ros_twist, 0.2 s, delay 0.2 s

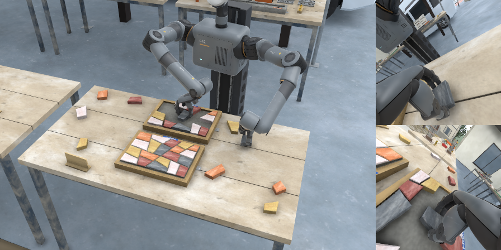R 414 -18 18, 0 0 -100, 6 -100 0, 45, tips 17 14 124, 26 76 125, 6 76 125, -14 43 57. L 430 352 14, -1 1 -100, 88 47 0, 56, tips 16 -10 124, 27 -83 125, 6 -83 125, -13 -40 59. Base. Camera 1748 786 1190, -67 -39 -63, -50 86 0

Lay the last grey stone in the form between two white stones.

right_twist: {linear: {x: -0.001, y: -0.024, z: 0.064}, angular: {x: 0.00, y: 0.00, z: -0.07}}
right_gripper: {position: 0.059}
right_thumb: {thumb_x: 0.000, thumb_y: -0.030, thumb_z: 0.000}
right_index: {index_x: 0.005, index_y: 0.037, index_z: 0.000}
right_middle: {middle_x: 0.000, middle_y: 0.038, middle_z: 0.000}
right_ring: {ring_x: 0.000, ring_y: -0.005, ring_z: 0.015}
left_twist: {linear: {x: -0.003, y: -0.125, z: 0.064}, angular: {x: 0.02, y: -0.01, z: 0.68}}
left_gripper: {position: 0.042}
left_thumb: {thumb_x: 0.000, thumb_y: 0.000, thumb_z: 0.000}
left_index: {index_x: 0.000, index_y: 0.000, index_z: 0.000}
left_middle: {middle_x: 0.000, middle_y: 0.000, middle_z: 0.000}
left_ring: {ring_x: 0.000, ring_y: 0.000, ring_z: 0.000}
cmd_vel: {linear: {x: 0.000, y: 0.000}, angular: {z: 0.00}}
